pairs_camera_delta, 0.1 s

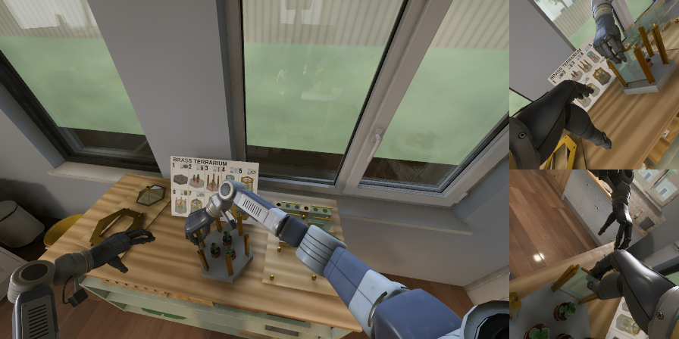R -199 252 675, -14 79 60, -93 10 -35, 0, tips 15 41 123, 24 52 125, 7 52 125, -10 43 56, -22 42 51. L -389 281 633, 19 53 83, -54 76 -36, 96, tips 15 12 123, 21 -106 124, 4 -106 125, -13 -107 122, -28 -104 102. Base. Camera 801, 0 -76 -65

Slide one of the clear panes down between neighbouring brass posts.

R: position x=+0 y=+3 z=+2 thumb thumb_x=+5 thumb_y=+41 thumb_z=-26 index index_x=-7 index_y=-25 index_z=-15 middle middle_x=-3 middle_y=-22 middle_z=-15 ring ring_x=+0 ring_y=+0 ring_z=+0 little little_x=+1 little_y=-1 little_z=+1 | L: rotation rx=+0.1 ry=+0.0 rz=+0.0 | base forward=+0 left=+0 turn_left=+0.0
